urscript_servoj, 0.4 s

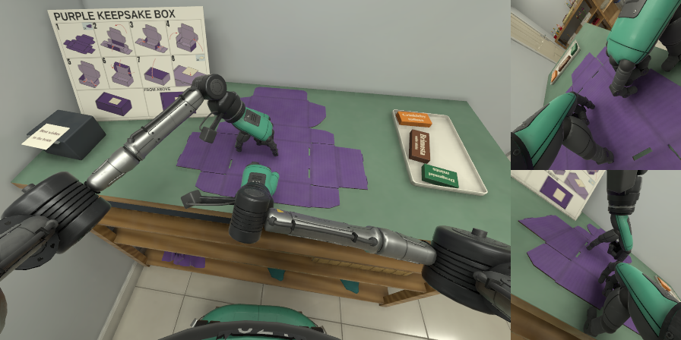R joints 44 22 -78 117 -6 -98 83, 406 27 4, 20 0 -98, 97 -10 20, 31, tips 15 15 108, 16 80 109, 6 43 75, -9 40 66, -21 39 60. L joints 53 21 -47 79 72 -75 -63, 535 21 17, 18 0 -98, 11 99 2, 61, tips 15 5 124, 15 -99 126, 6 -44 74, -10 -40 66, -22 -39 60. Torso joints 274. Base. Head 3 47. Camera 118 4 470, 61 3 -79, 5 -100 0
servoj([0.7744, 0.3756, -1.3645, 2.0503, -0.1016, -1.7085, 1.4479]) # right
rq_move(171) # right
set_thumb([0.015, 0.015, 0.108]) # right
set_index([0.016, 0.080, 0.109]) # right
set_middle([0.006, 0.043, 0.075]) # right
set_ring([-0.009, 0.040, 0.066]) # right
set_little([-0.021, 0.039, 0.060]) # right
servoj([0.9212, 0.3643, -0.8190, 1.3758, 1.2532, -1.3091, -1.0928]) # left
rq_move(92) # left
set_thumb([0.015, 0.005, 0.124]) # left
set_index([0.015, -0.099, 0.126]) # left
set_middle([0.006, -0.044, 0.074]) # left
set_ring([-0.010, -0.040, 0.066]) # left
set_little([-0.022, -0.039, 0.060]) # left
set_torso([0.274])
set_base([0.000, 0.000, 0.0000])
set_head([0.0498, 0.8217])

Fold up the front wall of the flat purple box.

servoj([0.7810, 0.3779, -1.3496, 2.0186, -0.0891, -1.6765, 1.4378]) # right
rq_move(170) # right
set_thumb([0.016, 0.015, 0.108]) # right
set_ring([-0.010, 0.041, 0.066]) # right
servoj([0.9079, 0.3594, -0.8262, 1.3572, 1.2461, -1.2940, -1.1090]) # left
set_little([-0.021, -0.039, 0.060]) # left
set_base([0.000, 0.000, -0.0002])
set_head([0.0524, 0.8215])
